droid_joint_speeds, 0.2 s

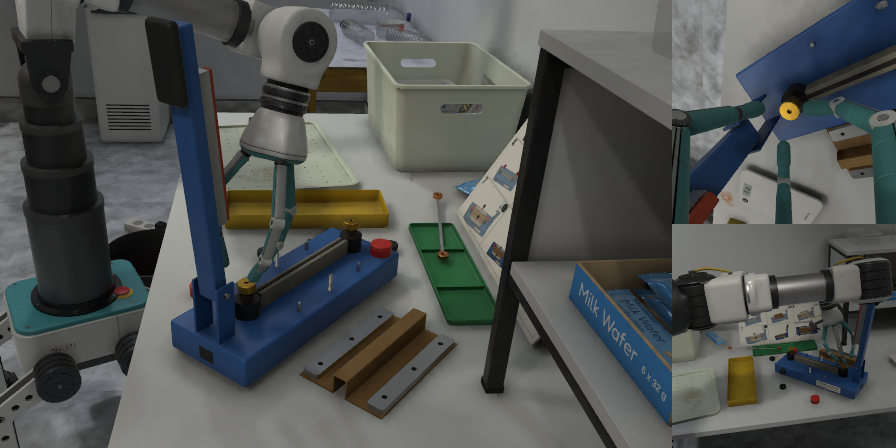R joints 86 119 -103 114 76 -87 33, 116 -726 824, -31 -13 -94, 78 -61 -17, 46, tips 0 -29 199, 26 15 200, -26 15 199. Torso joints 315. Base. Camera -184 -1440 1282, 46 76 -45, 87 -50 4

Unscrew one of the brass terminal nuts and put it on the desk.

[-0.03, -0.07, -0.20, -0.06, -0.07, 0.21, 0.06, 0.74, 0.000, 0.000, 0.000, 0.000, 0.000, 0.000, 0.000, 0.000, 0.000, 0.000, 0.000, 0.000, 0.00]
